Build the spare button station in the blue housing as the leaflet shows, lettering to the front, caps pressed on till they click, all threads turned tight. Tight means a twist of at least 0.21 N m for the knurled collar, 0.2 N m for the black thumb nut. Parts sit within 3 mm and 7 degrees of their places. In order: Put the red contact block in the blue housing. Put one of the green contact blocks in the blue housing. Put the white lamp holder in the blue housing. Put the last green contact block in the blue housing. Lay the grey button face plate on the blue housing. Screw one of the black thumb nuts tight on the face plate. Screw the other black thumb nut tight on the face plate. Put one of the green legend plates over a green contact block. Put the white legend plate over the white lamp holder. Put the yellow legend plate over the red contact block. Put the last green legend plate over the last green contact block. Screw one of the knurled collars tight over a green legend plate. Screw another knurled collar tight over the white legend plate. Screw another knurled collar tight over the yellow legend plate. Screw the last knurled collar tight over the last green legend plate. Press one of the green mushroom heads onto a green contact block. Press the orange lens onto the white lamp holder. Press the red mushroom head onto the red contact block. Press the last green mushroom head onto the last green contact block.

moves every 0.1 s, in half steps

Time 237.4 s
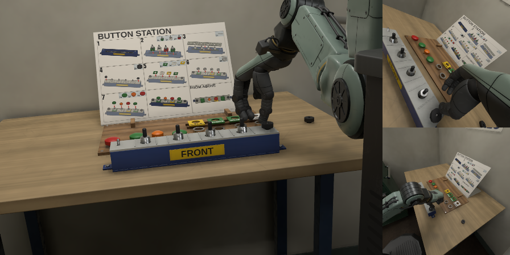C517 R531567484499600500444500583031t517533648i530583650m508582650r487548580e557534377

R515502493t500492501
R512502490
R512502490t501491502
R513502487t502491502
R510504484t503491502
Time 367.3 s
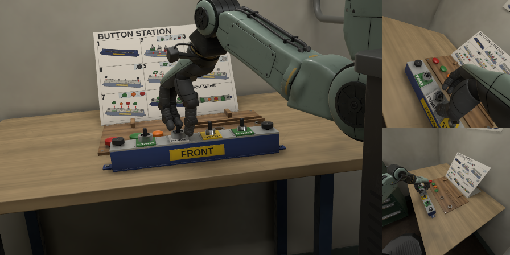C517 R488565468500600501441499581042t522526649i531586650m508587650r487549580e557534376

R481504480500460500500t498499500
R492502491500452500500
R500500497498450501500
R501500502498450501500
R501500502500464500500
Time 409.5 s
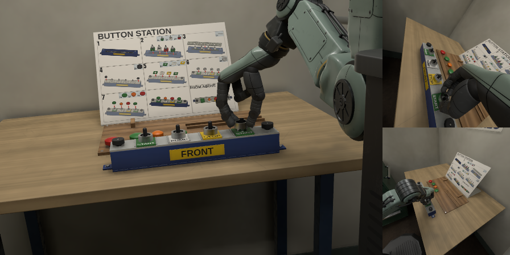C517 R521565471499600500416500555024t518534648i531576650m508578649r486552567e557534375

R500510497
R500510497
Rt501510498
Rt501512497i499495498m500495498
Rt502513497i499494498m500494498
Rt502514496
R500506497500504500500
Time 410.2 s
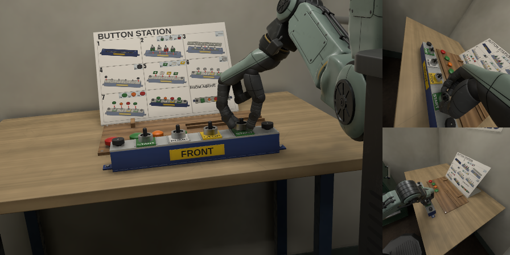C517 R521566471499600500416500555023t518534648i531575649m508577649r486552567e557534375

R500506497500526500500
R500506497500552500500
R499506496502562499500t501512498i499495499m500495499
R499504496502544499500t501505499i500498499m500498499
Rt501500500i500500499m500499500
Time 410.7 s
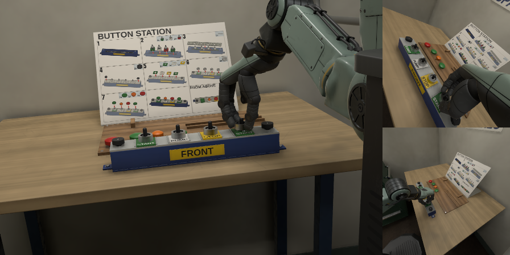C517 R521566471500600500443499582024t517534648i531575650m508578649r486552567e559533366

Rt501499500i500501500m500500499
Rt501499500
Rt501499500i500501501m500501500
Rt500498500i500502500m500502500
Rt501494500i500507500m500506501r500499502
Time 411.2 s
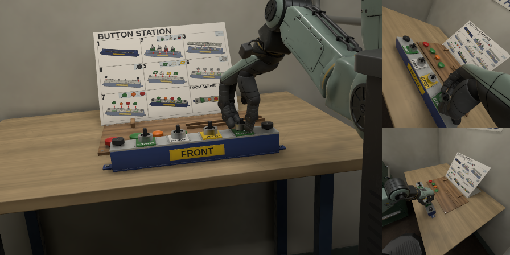C517 R521566471500600500444500583028t518532648i531577650m508580649r486552567e559533365

R502502499t501495500i500507500m500507501r501497507
Rt501497500m500504500r501497508
Ri500502500m500501500r500498508
R497502515r500499505
R495502535i500501500r500500503
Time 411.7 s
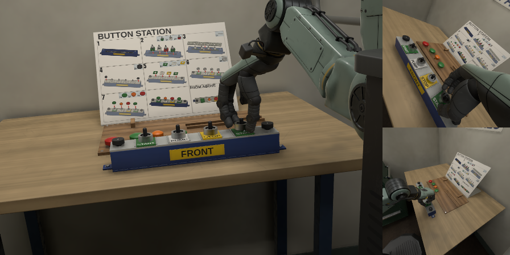C517 R521566473500600500444500583039t519527648i531584650m508585649r486548578e559534367

R491500523r500500502
R484500500500502500500
R478500492t500509500
R473500496t503511499
R473502504t504513499
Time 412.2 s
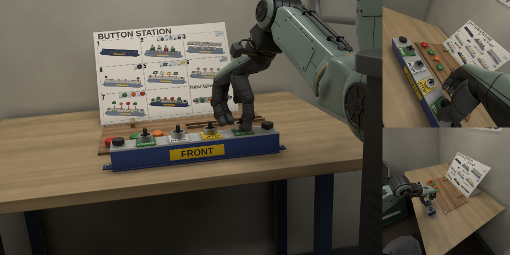C517 R517566474500600500444500583049t517518649i531585650m508585650r486548580e558534370

R476502515t503516499
R483500524t501517498
R493500529t497517498
R507500528t495510498
R518500522t495503499
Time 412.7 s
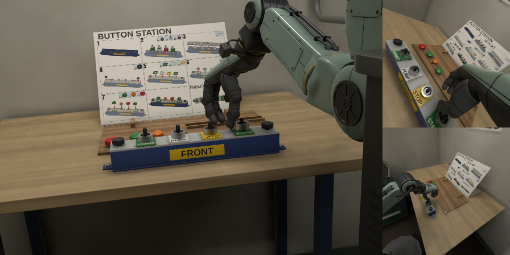C517 R513566480500600500444500583030t522536648i531585650m508585650r486548580e557534376

R524502511t496498500
R527502498t497494501
R525502487t498492501
R522502479t498489502
R514504470t499486502
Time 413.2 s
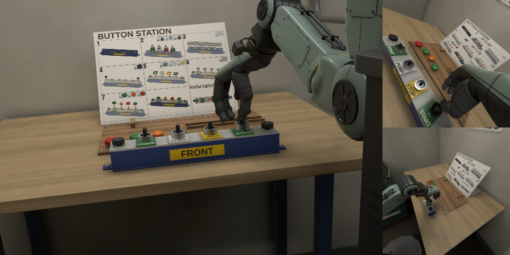C517 R519566481500600501444499583027t517540646i531585650m508585650r486548580e557534375

R505504465t502483503
R495504465t505481503
R483506467t509481503
R474504475t513488502
R470502488500500500500t512498501
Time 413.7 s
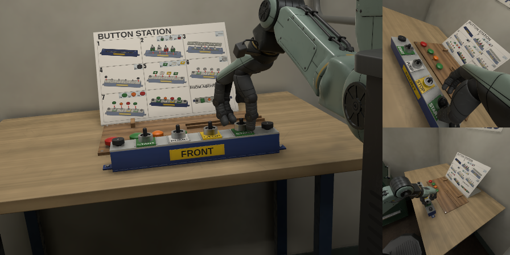C517 R518566475500600500444500583051t517515649i531585650m508585650r486548580e558534370

R473502504t508504501
R480502514t503507500
R487500519t499509499
R493500524t496510499
R505500525t494511499
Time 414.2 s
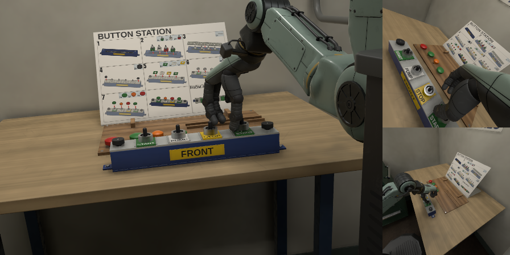C517 R513566478500600500444500583045t527521649i531585650m508585650r486548580e557534375

R516500523t492509499
R527502517
R535502505t488502499
R534504488t489496500
R525504477t492492501
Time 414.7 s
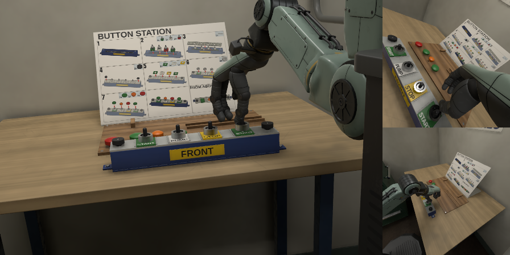C517 R518566482500600500444500583029t518538647i531585650m508585650r486548580e557534376

R514504470t495489502
R505504468t500487502
R495504468t504487502
R486504470t507488502
R475504476t511492502
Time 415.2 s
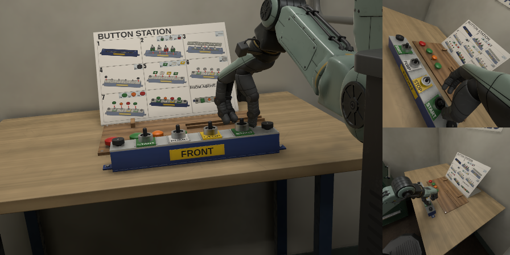C517 R520566476500600500444500583044t508522648i531585650m508585650r486548580e558534370

R471502487t514499502
R472502500t514505501
R477502513t511510500
R485502523t506513499
R493500526t501513499
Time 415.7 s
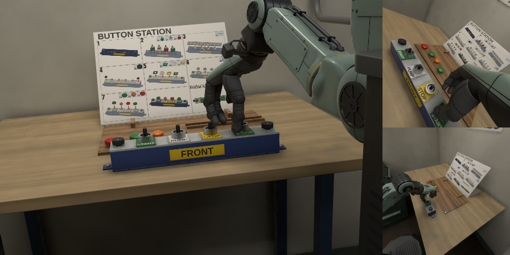C517 R513566477500600500444500583048t527519649i531585650m508585650r486548580e558534373

R505500525t498512499
R516500523t495509499
R527502514t493504499
R533502502t492500500
R540502488t490496501
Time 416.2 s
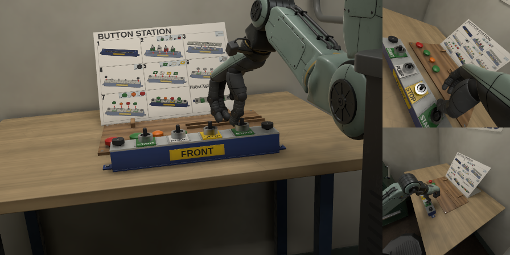C517 R517566482500600500444500583030t526537647i531585650m508585650r486548580e557534377

R546504478t491492501
R536504478t493487502
Rt497486502
Rt501494501
Rt503499500
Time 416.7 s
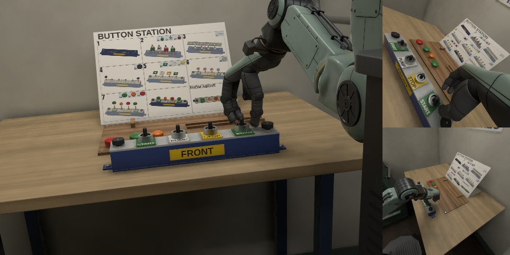C517 R524566480500600500444500583041t516526649i531585650m508585650r486548580e557534373

hold
R499502496t502501500
R494502492
R491502492
R491500492
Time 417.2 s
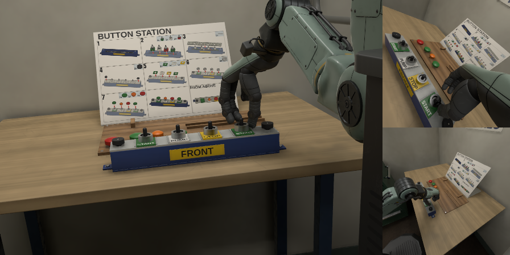C517 R522566479500600500444500583040t518526649i531585650m508585650r486548580e557534373

R490500490t502501500
R490502488t504501500
R491502486t506501500
R490502485t508501500
R490502485t510503500
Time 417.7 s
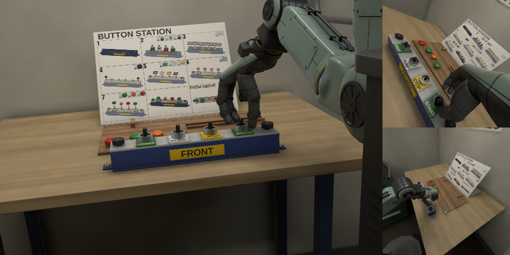C517 R521566477500600500444500583043t513524648i531585650m508585650r486548580e558534371

R489500486t511505500
R485500489t512506500
R484502490t511509500
R503502500t509511499
Rt505513499
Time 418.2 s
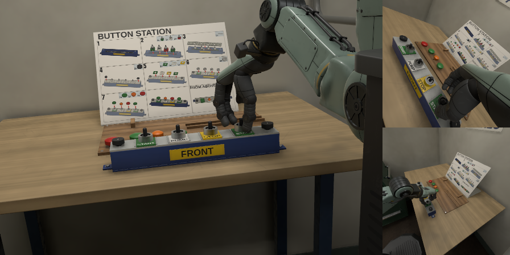C517 R520566475500600500444500583045t525522649i531585650m508585650r486548580e558534369

Rt501512499
R500500503t498512498
Rt497513498
Rt495513498
R499500496t494513498
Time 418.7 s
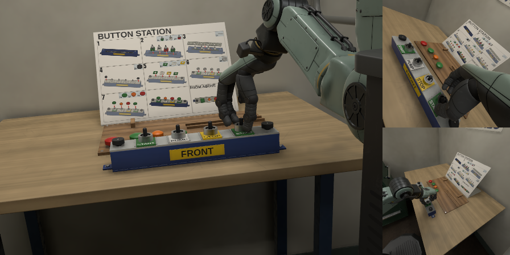C517 R521566475500600500444500583043t525524649i531585650m508585650r486548580e558534369

R502500477t494514498
R493500469t495513497
R471500477t497508498
R455500496t498503499
R452502514t499499500
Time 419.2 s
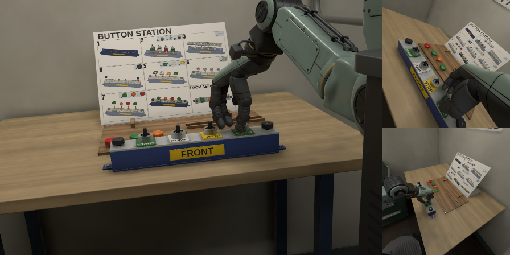C517 R515566470500600500444500583030t518537647i531585650m508585650r486548580e560533366

R459502529t501492501
R473502540t501491501
R490500544t501493501
R508500545
R523500541
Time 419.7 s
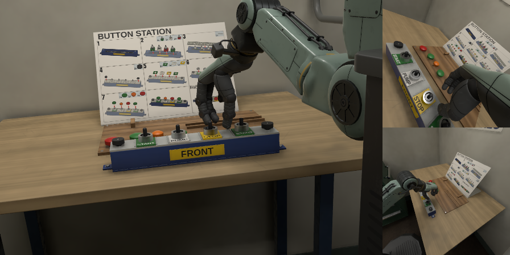C517 R510566481500600500444500583039t519528648i531585650m508585650r486548580e556534378

R537500532
R545500517
R551500499
R547502482
R540502467
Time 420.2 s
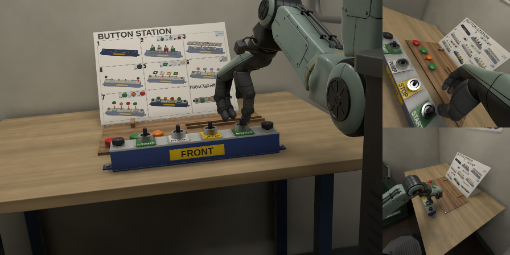C517 R521566485499600500444500583039t519528648i531585650m508585650r486548580e556534379

R527502467
R513500481
hold
R499502498
hold
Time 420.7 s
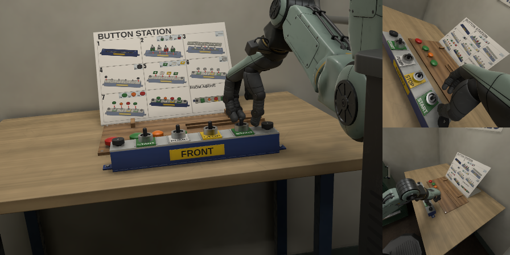C517 R525566481500600500444500583039t519528648i531585650m508585650r486548580e557534374

hold
R495500494
R491502492
R491502492
R491502492
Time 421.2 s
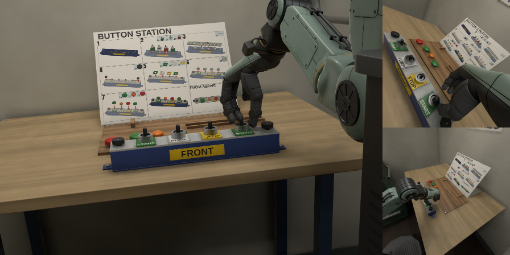C517 R523566480500600500444500583039t519528648i531585650m508585650r486548580e557534374

R492502491
R491502489
R490502490t502499501
R488502489t504499501
R491502486t506499501
